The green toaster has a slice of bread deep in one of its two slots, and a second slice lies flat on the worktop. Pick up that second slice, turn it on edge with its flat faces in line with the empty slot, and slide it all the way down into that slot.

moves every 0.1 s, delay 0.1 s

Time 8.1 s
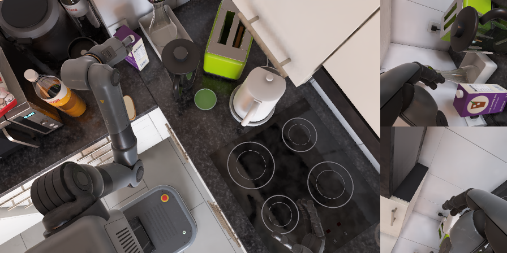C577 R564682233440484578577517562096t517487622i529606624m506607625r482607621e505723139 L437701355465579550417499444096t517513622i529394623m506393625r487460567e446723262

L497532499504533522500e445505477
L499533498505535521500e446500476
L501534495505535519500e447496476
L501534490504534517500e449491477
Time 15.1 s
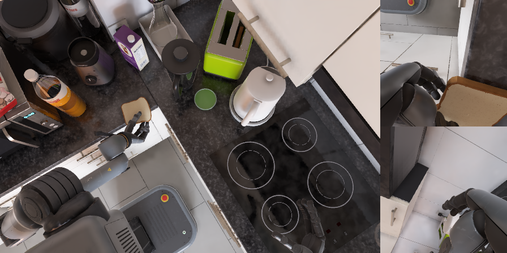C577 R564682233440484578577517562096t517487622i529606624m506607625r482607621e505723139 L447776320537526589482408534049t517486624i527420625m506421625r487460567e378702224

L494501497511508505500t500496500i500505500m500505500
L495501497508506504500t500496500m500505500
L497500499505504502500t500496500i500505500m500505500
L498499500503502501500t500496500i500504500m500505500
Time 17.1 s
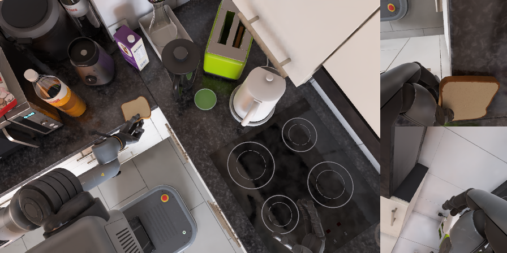C577 R564682233440484578577517562096t517487622i529606624m506607625r482607621e505723139 L444770320544519588489404526009t517465623i525439625m506442625r487460565e374697224

L505477509484494494500t500499500e478481538
L507477510484494493500i500501500e483482538
L509477513485494492500
L511477515485493491500
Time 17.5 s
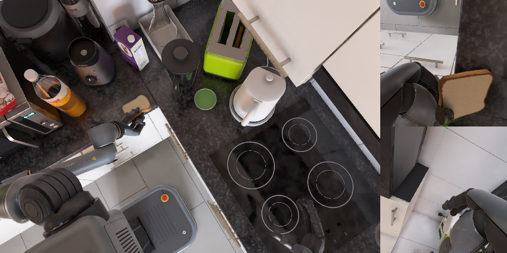C577 R564682233440484579577517562096t517487622i529606624m506607625r482607621e505723139 L447761324539535585476415547007t517465624i525439625m506443625r487460564e364689240

L511477516485493491500r500500501
L511477517486493492500
L512477517486493492500e500490529
L511479515487493492500
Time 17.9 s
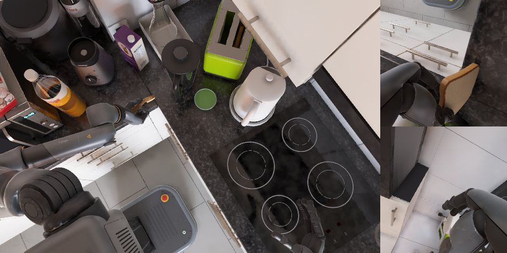C577 R564682233440484579577517562096t517487622i529606624m506607625r482607621e505723139 L451751332535549580460431560007t517465624i525439625m506443625r487460565e361682256

L508484511490495494500
L505490506494497496500
L502496502
hold
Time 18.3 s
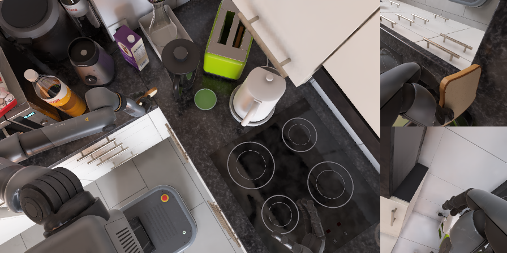C577 R564682233440484579577517562096t517487622i529606624m506607625r482607621e505723139 L455746336535556576450443565007t517465624i525440625m506443625r487460565e361680264

L500500500500500500500
L500500500r500500501
hold
hold
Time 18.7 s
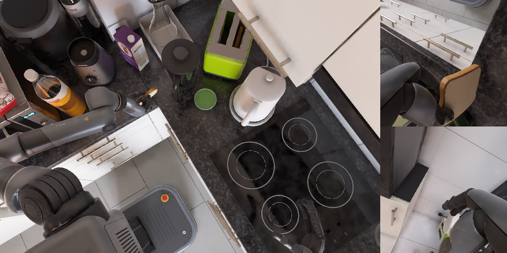C577 R564682233440484578577517562096t517487622i529606624m506607625r482607621e505723139 L455746336535556575450443565007t517465624i525440625m506443625r487460565e361680264

hold
hold
hold
hold
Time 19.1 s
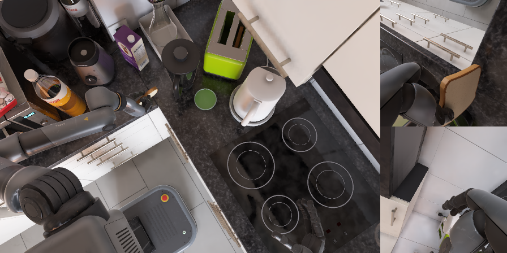C577 R564682233440484578577517562096t517487622i529606624m506607625r482607621e505723139 L455746336535556576450443565007t517465624i525440625m506443625r487460566e361680264

hold
hold
hold
hold
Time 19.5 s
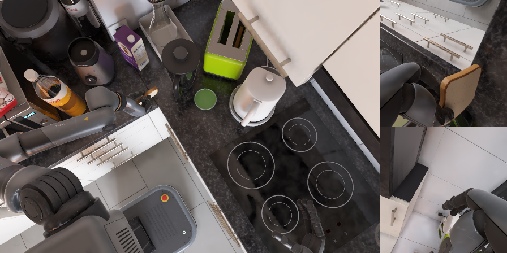C577 R564682233440484578577517562096t517487622i529606624m506607625r482607621e505723139 L455746336535556576450443565007t517465624i525440625m506443625r487460566e361680264

L501494501499500499500
L502486502498499498500
L503475503496499498500
L504465504495498497500e499498501
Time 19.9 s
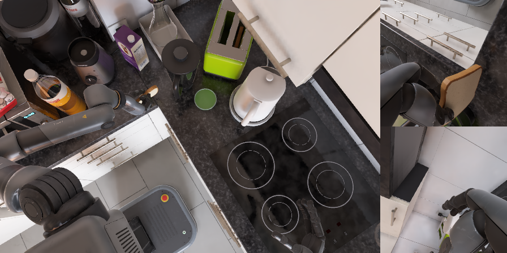C577 R564682233440484578577517562096t517487622i529606624m506607625r482607621e505723139 L455741336535557575449445566007t517465624i525440625m506443625r487460566e361678264

L506455505494497495500e503509497
L507450506493497494500e507519497
L507448505492496493500e508515504
L506448506492495493500e506506510
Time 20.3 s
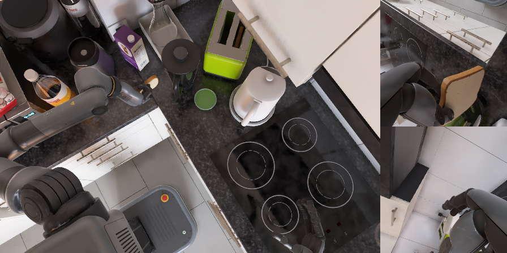C577 R564682233440484578577517562096t517487622i529606624m506607625r482607621e505723139 L458722338537561570442456569007t517465624i525440625m506443625r487460566e362681264

L505447506492494493500
L505448506492494492500
L508451506492493492500
L512456509493493492500
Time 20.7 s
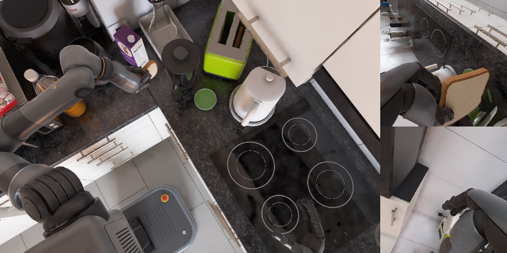C577 R564682233440484578577517562096t517487622i529606624m506607625r482607621e505723139 L460699340538565566432472568007t517465624i525440625m506443625r487460566e364683269

L519467515494493494500
L527478521496493495500e512488533
L535489526498493497500
L539496530499493498500
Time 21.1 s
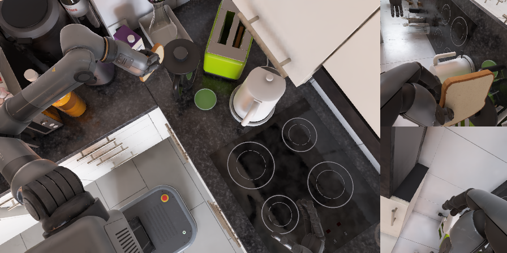C577 R564682233440484579577517562096t517487622i529606624m506607625r482607621e505723139 L470686348537567564423483561007t517465624i525440625m506443625r487460566e369680282

L542499532500494498500
L543500532500494498500
L543501531500493499500e526472533
L544501531500493499500e530467532
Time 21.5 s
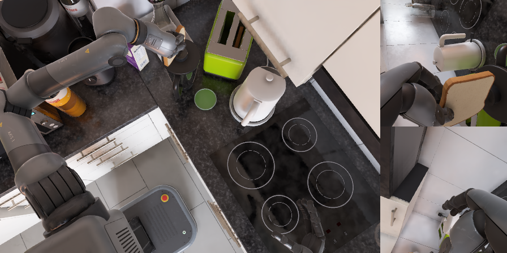C577 R564682233440484579577517562096t517487622i529606624m506607625r482607621e505723139 L488685362532568566417486554007t517465624i525440625m506443625r487460566e380671299

L544501531500494498500e532467528
L542501531500494498500e536470525
Re501500500 L539501531501494498500e538484522
L535502530501494498500e540514518
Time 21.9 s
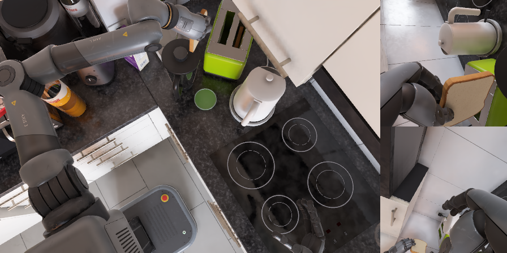C577 R564682233440484579577517562096t517487622i529606624m506607625r482607621e505723139 L508685377525568569411488544007t517465624i525440625m506444625r487460566e398655314

L535506527500495498500e544531515
L535512524500496499500
L533517522501496500500
L530522519501497500500
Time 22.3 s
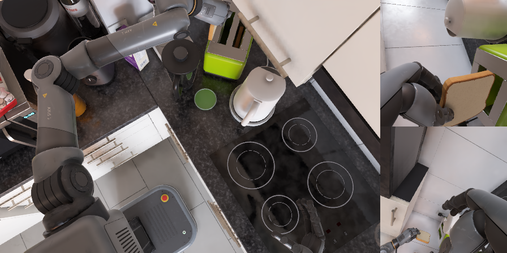C577 R564682233440484579577517562096t517487622i529606624m506607625r482607621e505723139 L521688388521568570408490538007t517465624i525440625m506444625r487460566e413664319

L526523515501498500500
L521522513501498500500
L515517509
L510513506501499500500
